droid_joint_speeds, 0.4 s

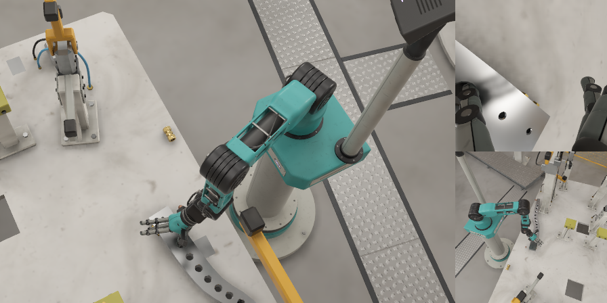R joints -20 76 112 22 -44 61, 538 96 66, 66 -4 -75, 64 -49 59, 106, tips 0 -68 120, 19 86 109, 0 62 123, -19 86 109. Camera 795 609 1946, -28 -33 -90, -87 48 10

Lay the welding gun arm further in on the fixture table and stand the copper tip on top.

[0.41, -0.01, -0.05, -0.19, -0.01, -0.30, 0.10, 0.000, 0.007, 0.001, 0.000, 0.000, 0.000, 0.000, 0.000, 0.000, 0.000, 0.000, 0.000]
